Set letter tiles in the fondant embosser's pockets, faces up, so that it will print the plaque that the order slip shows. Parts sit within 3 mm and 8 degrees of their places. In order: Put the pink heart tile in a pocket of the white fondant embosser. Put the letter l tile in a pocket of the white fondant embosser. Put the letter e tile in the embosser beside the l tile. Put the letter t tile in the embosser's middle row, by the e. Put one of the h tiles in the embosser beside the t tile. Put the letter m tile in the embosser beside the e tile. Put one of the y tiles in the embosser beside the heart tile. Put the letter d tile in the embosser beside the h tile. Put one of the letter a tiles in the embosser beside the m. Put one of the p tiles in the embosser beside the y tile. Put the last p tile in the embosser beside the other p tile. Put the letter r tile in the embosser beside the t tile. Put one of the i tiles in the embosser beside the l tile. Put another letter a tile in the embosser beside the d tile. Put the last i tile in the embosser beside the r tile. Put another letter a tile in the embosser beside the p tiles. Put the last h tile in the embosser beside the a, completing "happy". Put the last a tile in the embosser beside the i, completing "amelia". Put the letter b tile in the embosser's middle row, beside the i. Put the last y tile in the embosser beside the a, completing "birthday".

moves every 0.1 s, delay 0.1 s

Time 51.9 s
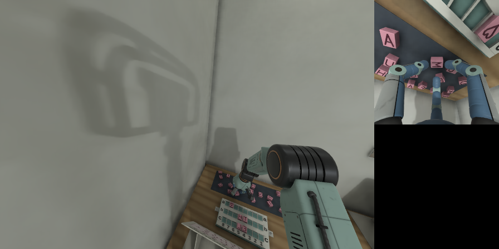C526 R579676379497597522407489535038t500473646i523514646m476513647e565554305

hold
hold
Rt500504500i497498500m504498500
hold
Rt500504500m504498500
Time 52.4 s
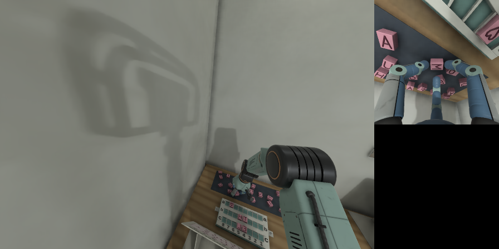C526 R579677379497597522407489535035t500475646i522513646m478513647e565555306

Rt500501500m501500499
Rt500502499i497498499m504498498
hold
hold
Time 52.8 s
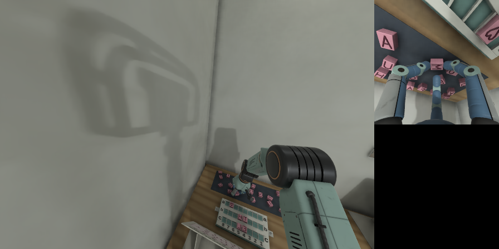C526 R579677379497597522407489535029t500477646i520512646m482511645e565555306

Rm501499500
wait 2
Rt500501500
R500497500
R500493500
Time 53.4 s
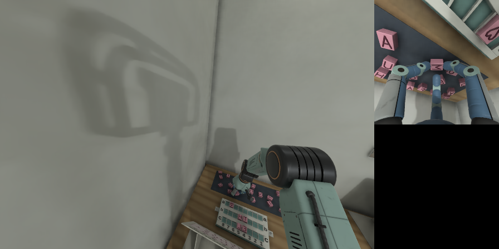C526 R579677379497597522407489535027t500477646i520512646m483510645e565555306

R500488500
R500484499500501500500
R500482496500505500500
R500482492500510500500
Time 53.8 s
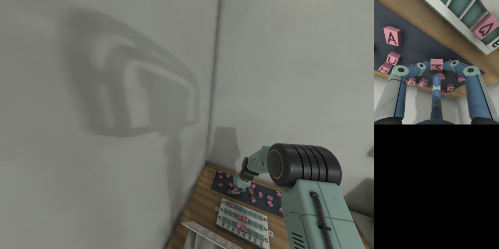C526 R579672379497597523407489536027t500477646i520512646m483510645e565552304

R500487484500520500500
R500491476500530500500i499498499
R500496469500538500500
R500498464499544500500t500502500i499498500
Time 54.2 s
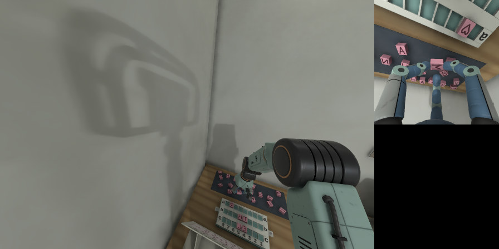C526 R579666372503597523421489561027t500477646i519512646m483510645e562545298

R500500461499547500500
R499500460500549500500
R499500459500549500500t500502499i498497499m501499500
R499500457499551500500
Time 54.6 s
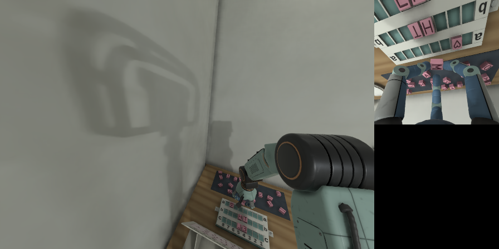C526 R579666355517597516477488597027t500478646i520512646m483510645e558538292

R498501457499552500500
R497502457500551500500
R497504461500545500500
R498508468499538500500
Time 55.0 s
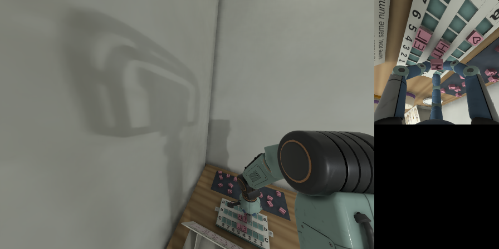C526 R578666336523597500549488586026t500478646i520512646m484509645e556534287

R498509477499528500500
R499507486500517501500
R499504493500508501500
R500502497499503500500
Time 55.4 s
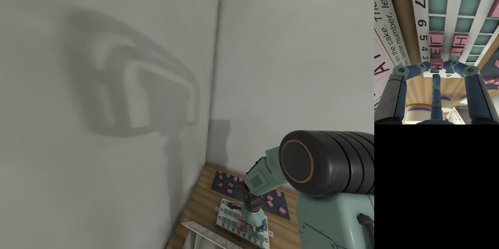C526 R577670325521597491580488558026t500478646i520512646m484509645e556534287

hold
hold
R499502501500500499500
R499505501500500497500
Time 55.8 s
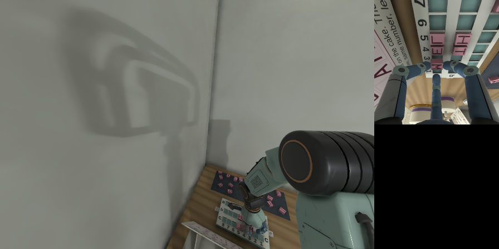C526 R577670325520597490582489556026t500478646i520512646m484509645e556535288

R499507501
R500507501
R500506500
R500506500
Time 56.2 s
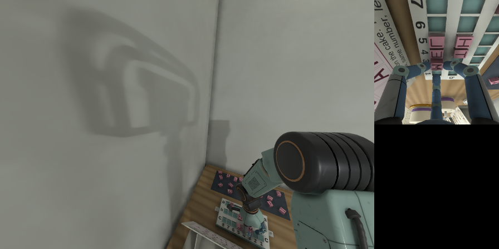C526 R577673325523597489582487556026t500478646i520512646m484509645e556536290

R500505500
R500504500
hold
hold
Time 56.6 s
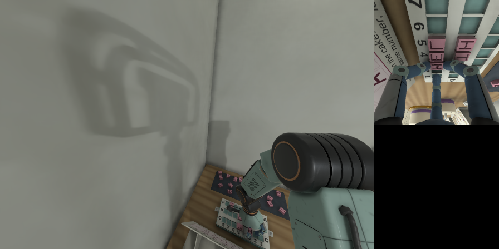C526 R577675325523597489582487556026t500478646i520512646m484509645e556538292

Rt500501500i498498499
Ri499499500
Rt500499500i501501500m499501500
Rt500496500i503501500m497502500
Ri503501500
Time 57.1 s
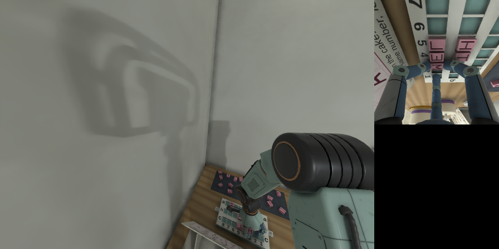C526 R577675325523597490582487556026t500478646i520512646m484509645e556538292

Ri503501500
hold
Rt500497501i503501501
R500499500
R500497500t500497501
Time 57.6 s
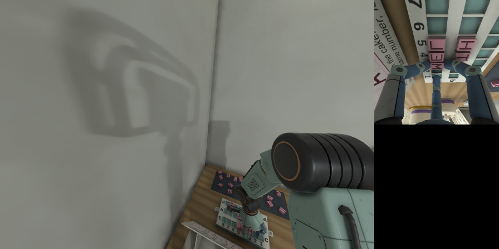C526 R577675325523597490582487556031t500476645i522513646m481510645e556538292

R500494500
R500490500i499500500m497502501
R501487501i499500500m496503501
R505488504501497500500
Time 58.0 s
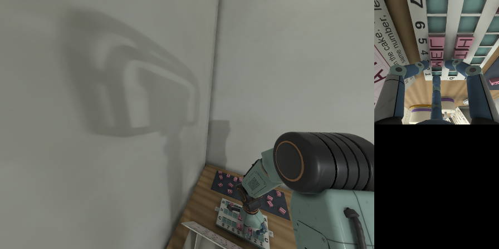C526 R577672325523597490582487556035t500473646i524514647m481511645e556536290

R512491510501492501500m497502501
R523494519501485503500
R534497528501478504500i501500500
R541499535500473505500
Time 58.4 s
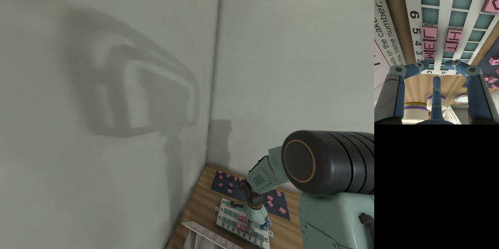C526 R582668330522597494574488566037t500473646i523514647m477513646e559534288

R546500540500469506500
R548501541500467506500
R548501541499467506500
R548502543498467506500
